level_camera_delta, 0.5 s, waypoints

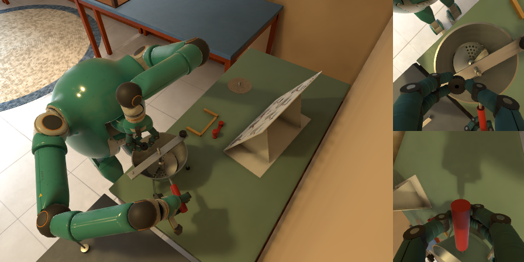R -65 836 366, 37 80 48, -74 56 -38, 9, tips 0 -11 145, 12 11 147, -12 18 147. L -197 742 537, 0 100 1, 98 0 18, 17, tips 0 17 145, 12 -16 146, -12 -18 146. Base. Camera 967, -2 78 62, 100 2 0

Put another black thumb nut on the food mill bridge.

R499500501500501500491t500503499i500496498m500495498 L456518430500484501486t500483493i500512496m500516494 B500500500
